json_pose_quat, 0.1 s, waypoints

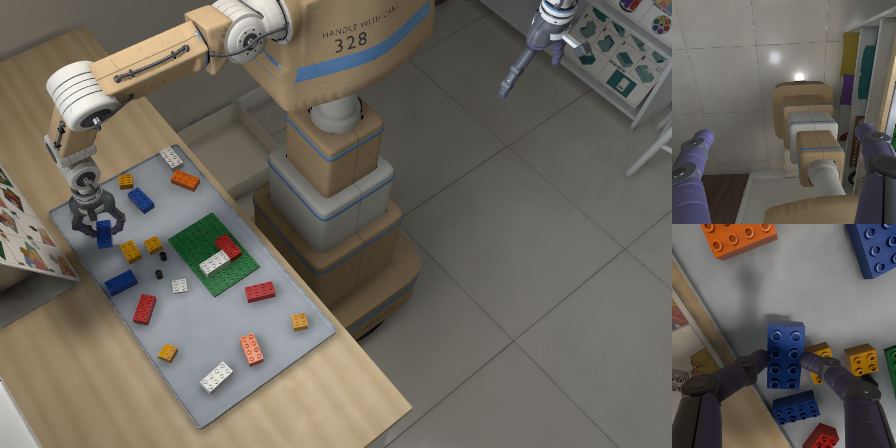R -72 -612 68, 0 -1 -100, 43 90 -1, 25, tips 0 -20 145, 0 21 146. L 383 143 497, 0 0 -100, 0 -100 0, 126, tips 0 75 146, 0 -74 147. Base. Camera 878 -799 1458, -39 38 -84, 62 78 6
{"right": {"position": [-0.072, -0.612, 0.068], "rotation": [0.000, -0.220, -0.975, 0.003], "gripper": 0.025, "thumb": [0.000, -0.020, 0.145], "index": [0.000, 0.021, 0.146]}, "left": {"position": [0.383, 0.143, 0.497], "rotation": [0.001, -1.000, 0.000, 0.001], "gripper": 0.126, "thumb": [0.000, 0.075, 0.146], "index": [0.000, -0.074, 0.147]}, "base": [0.000, 0.000, 0.000]}

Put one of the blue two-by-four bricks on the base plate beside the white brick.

{"right": {"position": [0.006, -0.534, 0.079], "rotation": [0.000, -0.090, -0.996, -0.001], "gripper": 0.010, "thumb": [0.000, 0.010, 0.130], "index": [0.000, -0.021, 0.121]}, "left": {"position": [0.384, 0.142, 0.496], "rotation": [0.000, -1.000, 0.000, 0.000]}, "base": [0.000, 0.000, 0.001]}
